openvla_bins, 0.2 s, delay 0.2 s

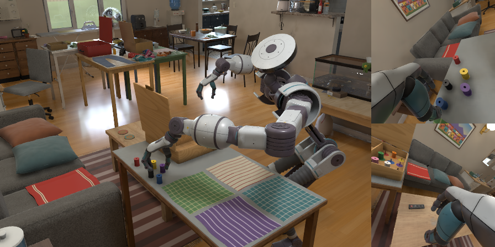R 154 -195 2394, 3 92 40, -100 6 -8, 59, tips 21 18 153, 30 97 155, 6 97 155. L -132 205 1602, 2 92 38, 100 1 -8, 54, tips 22 -20 153, 30 -94 155, 6 -95 154. Base. Camera 915, -3 -92 -40

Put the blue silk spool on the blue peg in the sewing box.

128 128 128 128 128 128 126 128 128 128 128 128 128 128 128 128 128 129 128 128 128 128 98 128 127 128 128 129 128 129 130 128 128 128 128
